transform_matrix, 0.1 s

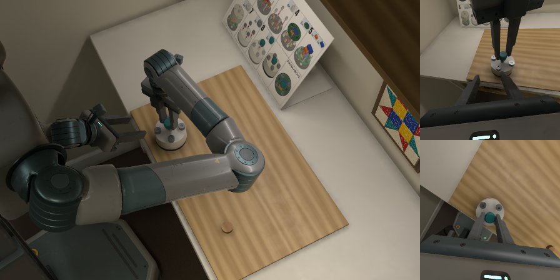R 472 -13 101, -1 0 -100, 30 -96 0, 31. L 379 33 104, 74 6 -67, 9 -100 0, 60. Base. Camera 34 -846 1534, 30 42 -86, 79 -61 -2
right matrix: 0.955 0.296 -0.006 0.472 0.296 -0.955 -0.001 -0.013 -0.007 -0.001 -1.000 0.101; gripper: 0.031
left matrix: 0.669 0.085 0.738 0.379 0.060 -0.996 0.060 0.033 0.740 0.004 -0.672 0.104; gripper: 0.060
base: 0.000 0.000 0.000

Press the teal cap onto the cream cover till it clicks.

right matrix: 0.955 0.296 -0.006 0.474 0.296 -0.955 -0.002 -0.013 -0.006 0.000 -1.000 0.097; gripper: 0.022
left matrix: 0.669 0.085 0.739 0.379 0.060 -0.996 0.060 0.033 0.741 0.004 -0.671 0.104
